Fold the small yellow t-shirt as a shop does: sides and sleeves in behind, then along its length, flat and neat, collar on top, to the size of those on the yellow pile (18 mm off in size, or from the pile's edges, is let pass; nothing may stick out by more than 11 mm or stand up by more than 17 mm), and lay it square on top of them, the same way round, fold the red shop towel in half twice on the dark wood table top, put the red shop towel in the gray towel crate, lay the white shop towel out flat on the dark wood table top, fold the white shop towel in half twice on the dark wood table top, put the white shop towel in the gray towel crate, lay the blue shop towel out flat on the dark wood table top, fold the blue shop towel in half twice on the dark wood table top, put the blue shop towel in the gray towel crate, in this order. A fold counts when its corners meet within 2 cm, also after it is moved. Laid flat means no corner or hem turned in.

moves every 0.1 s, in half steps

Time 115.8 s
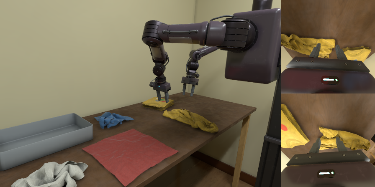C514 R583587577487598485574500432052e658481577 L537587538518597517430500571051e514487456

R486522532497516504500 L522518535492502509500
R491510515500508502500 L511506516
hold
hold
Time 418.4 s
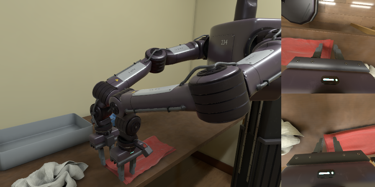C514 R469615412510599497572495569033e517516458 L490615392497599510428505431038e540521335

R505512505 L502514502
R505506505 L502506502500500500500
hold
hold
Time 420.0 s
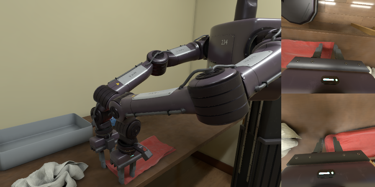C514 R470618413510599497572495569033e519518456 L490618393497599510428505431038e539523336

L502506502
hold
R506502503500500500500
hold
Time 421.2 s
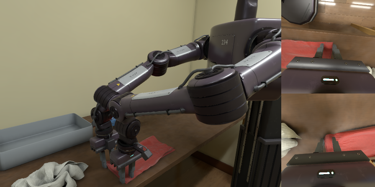C514 R470618413510600498572494569028e519518455 L490618393498600510428505431030e539523336

hold
hold
R504504503500500500494 L504504501500500500494
hold
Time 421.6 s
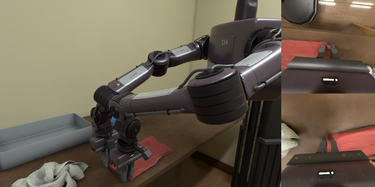C514 R470618413510599498572494569016e519518455 L490618393497599510428505431019e539523336

hold
hold
R505504505498500502494 L502506498500500500493
hold
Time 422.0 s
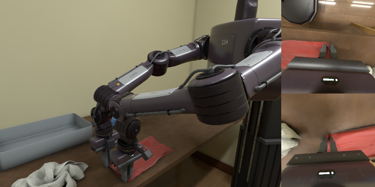C514 R470618413509600497572495569012e519518456 L490618393497599510428505431012e539523336

L502506498
hold
R506504503500500498495 L502506498498500500495
hold
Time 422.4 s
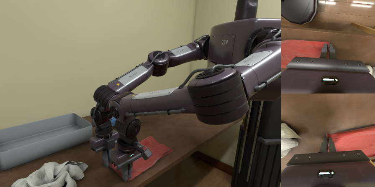C514 R470618413510599497572495569006e519518455 L490618393497599510428505431006e539523336

hold
hold
hold
R507504503500500500490
L503508496498498500505
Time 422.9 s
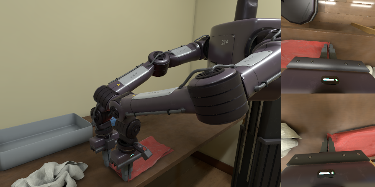C514 R470618412510600498572495569003e520519455 L490618393497599510428505431006e539523336

R507504505500500500505
hold
hold
R504498503 L502498502500500500496
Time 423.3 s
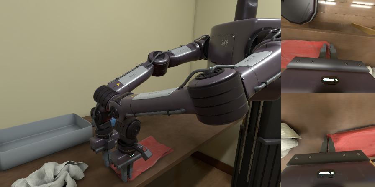C514 R469618412509600498572495569006e519518455 L490618393497599510428505431012e539523336

hold
hold
L502500500
hold
hold
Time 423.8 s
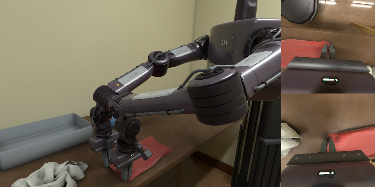C514 R469618412510600498572495569006e520518454 L490618393497599511428505431006e539523336

R507498505500500502495 L502500500500500500495
hold
R505498507500500500500 L502502500
R505498505
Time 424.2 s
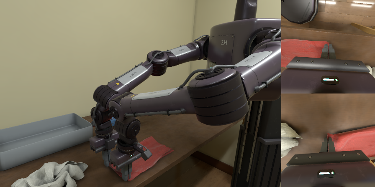C514 R469618412509600498572495569003e519518456 L490618393497599511428505431003e539523336

hold
hold
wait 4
R509486508 L506488503498500500500
R512472512498500500500 L511472508496500501500
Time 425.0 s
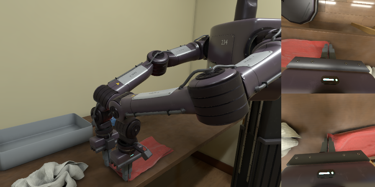C514 R470617412509600498572495569003e518517457 L490617393497599510428505431003e539523336

R514454521496500501500 L513454517
R522444525 L518444522496498501500
R525438527496500501500 L522442525495498503500e489472502
R527442528495498503500 L525444527497500504500e485458505
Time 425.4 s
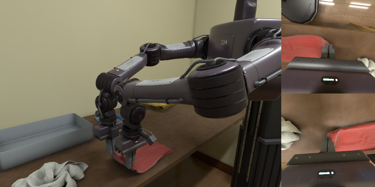C514 R473606417508600495572498569003e511508474 L493606397495600507428502430003e538518335

R529446530493498503500 L527448530497500504500e482446509
R530448532493500503500 L528450532495500505500e479442516
R532454535495500505500 L532454535495498507500e480444521
R536460537495498505500 L536458537495498505500e479444526
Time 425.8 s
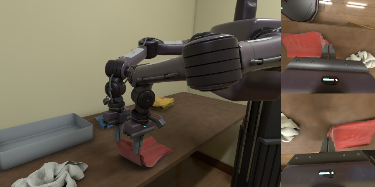C514 R479595423504599491572503570003e509502492 L499595404491599505429496430003e535506337

R539464540493498503500 L537466542495500505500e477454534
R541470542493498503500 L539472542495500505500
R540474544493498505500 L540476544497500507500e479462545
R544484545495500505500 L542484545497500507500e479450555
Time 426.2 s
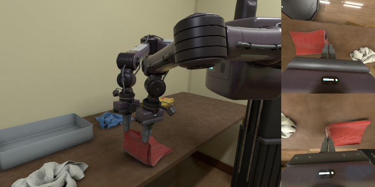C514 R488588432501599486570509571003e512498508 L507589413486599501429491430003e530497345

R544494545493500505500 L542492547495498507500e477462565
R542506545491498506500 L542504545492498509500e478474573
R541518542488498508500 L541518542492498511500e478490581
R541528541490498508500 L539528540492498511500e481512578
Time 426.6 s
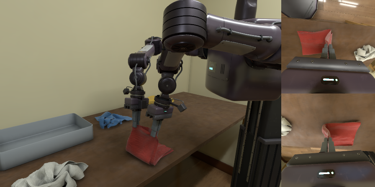C514 R497589442496598479569517570003e518500525 L516590423479598496431482430003e526490360

R538532538491498506500 L538532538494500509500e486516575
R534536533493498505500 L534536535496500509500e492502582
R535542531495498505500 L533542531497500507500e497510581
R531544528495498505500 L531544528497500506500
